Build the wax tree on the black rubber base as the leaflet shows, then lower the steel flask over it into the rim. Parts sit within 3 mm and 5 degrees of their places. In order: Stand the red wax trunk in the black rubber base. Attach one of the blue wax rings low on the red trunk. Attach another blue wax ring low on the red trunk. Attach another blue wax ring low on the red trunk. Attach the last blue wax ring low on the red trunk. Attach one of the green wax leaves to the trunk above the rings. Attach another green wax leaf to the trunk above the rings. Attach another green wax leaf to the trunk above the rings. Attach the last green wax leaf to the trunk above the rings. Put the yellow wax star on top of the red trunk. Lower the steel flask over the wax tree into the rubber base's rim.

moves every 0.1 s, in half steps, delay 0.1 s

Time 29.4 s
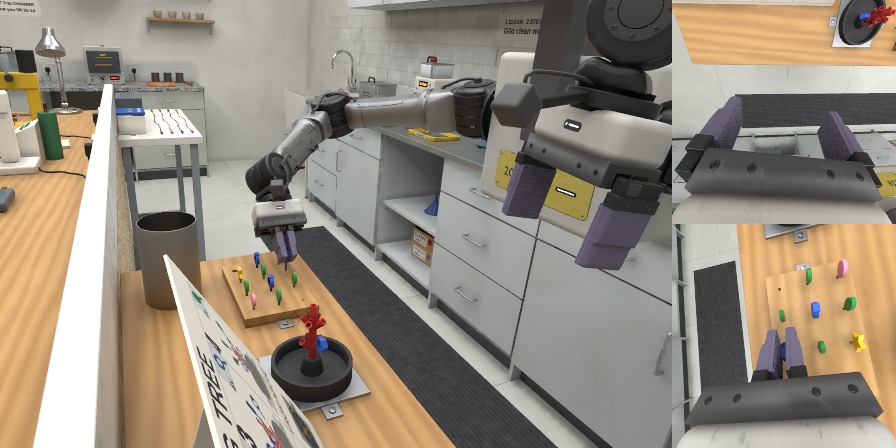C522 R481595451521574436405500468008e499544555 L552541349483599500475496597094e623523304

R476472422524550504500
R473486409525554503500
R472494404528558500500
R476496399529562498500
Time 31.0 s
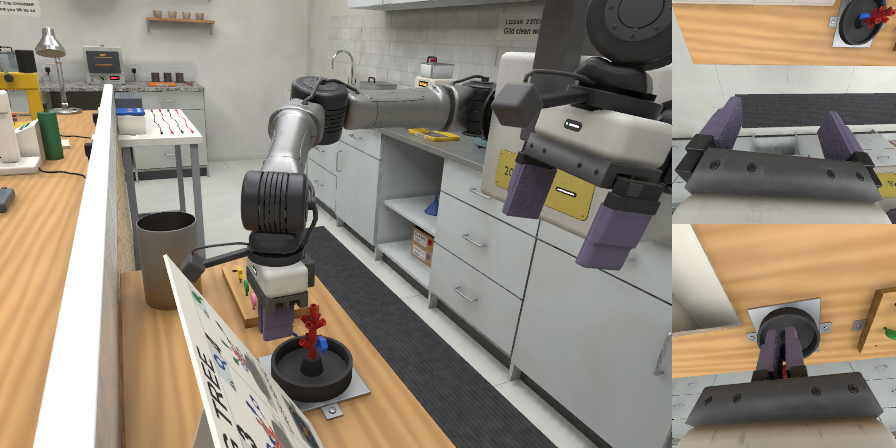C522 R485594383499600499459500591008e494532463 L552541348483599500475496597094e623523304

R500502500
hold
hold
R501502502
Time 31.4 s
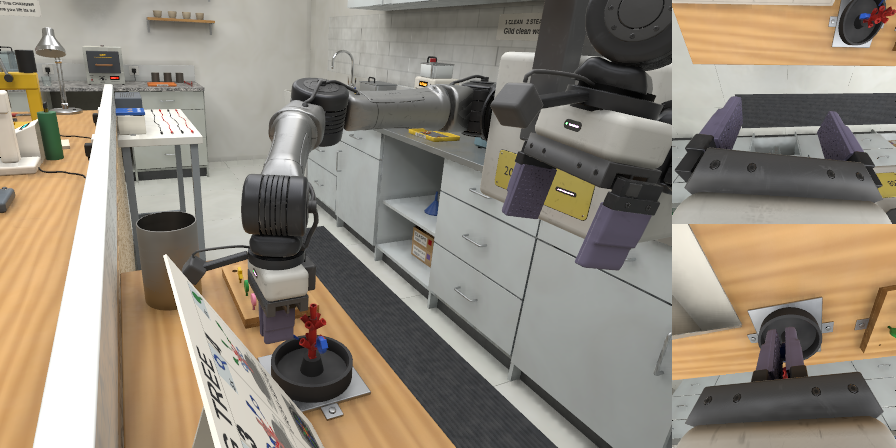C522 R485595383499600500460500591008e494532463 L552541348483599500475496597094e623523304

R504502502
R505506503
R508508504
R508510504
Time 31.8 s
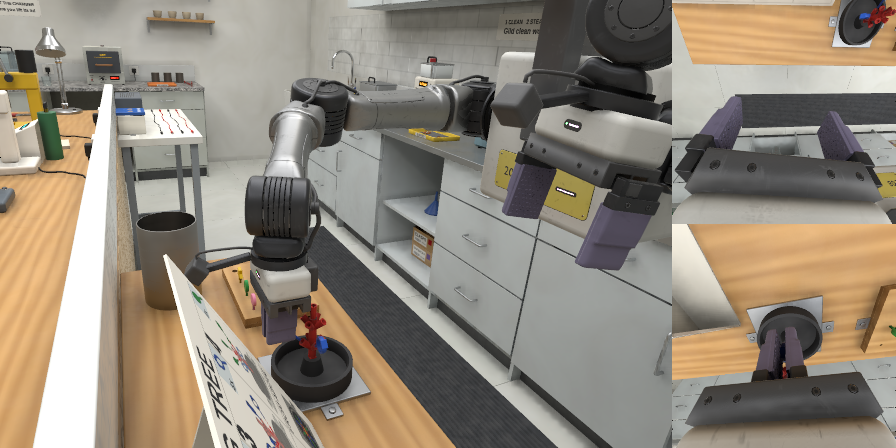C522 R487596384499600499460500591008e494532464 L552541348483599500475496597094e623523304

R508508504
R508508504
R505506503
R502504503
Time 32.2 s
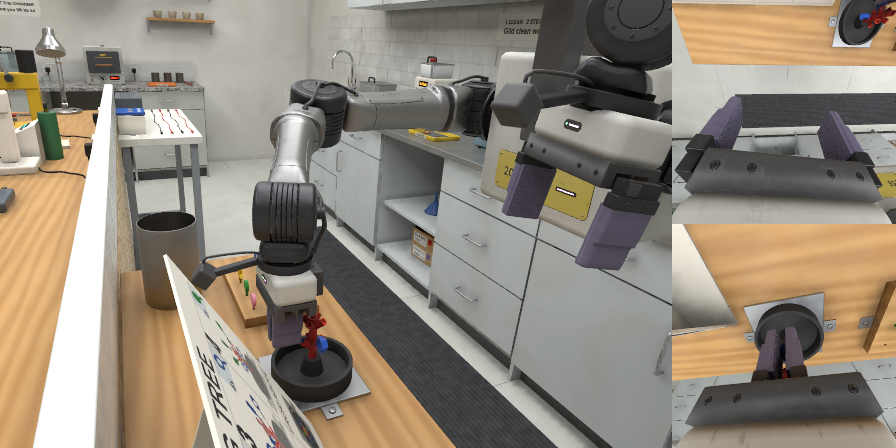C522 R488597385499600499459500591008e493533464 L552541348483599500475496597094e623523304

R501502502500500500516
hold
hold
hold
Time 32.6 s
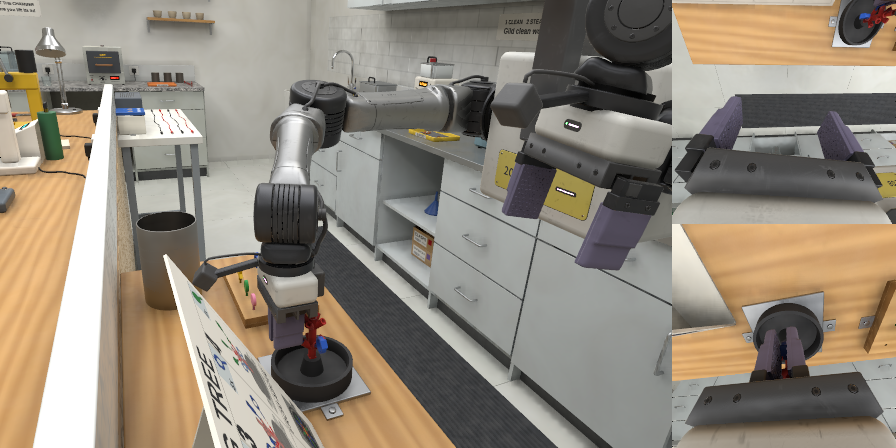C522 R488598385499600499460500591020e493533465 L552541348483599500475496597094e623523304

hold
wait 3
R498490497
R493476498500498500500
R490454500500494503500
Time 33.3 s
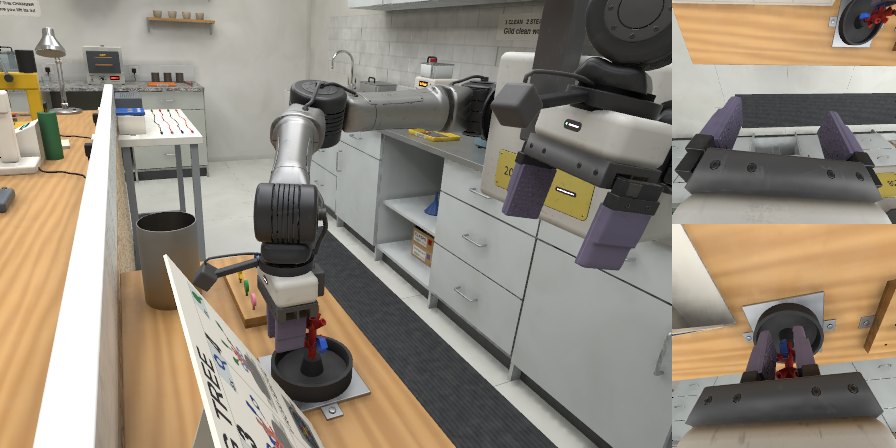C522 R488596385499600499459500591024e493532464 L552541349483599500475496597094e623523304

R486442511497488505500
R485450535493470513500
R480470562486450521500
R476496586476430527500
